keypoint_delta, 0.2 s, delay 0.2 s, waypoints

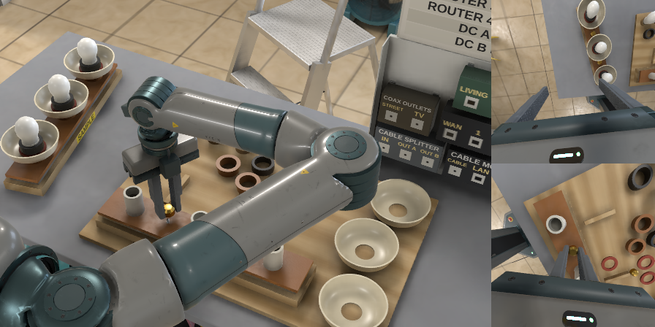R -156 970 877, 0 100 0, 84 0 54, 23. L -591 712 1193, 0 100 0, 91 0 -43, 128. Base. Camera 1917, 0 70 72, 100 1 0

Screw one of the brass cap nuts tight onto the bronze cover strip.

R498502493511500505489500491 L500500500500501501500500501 B500500500
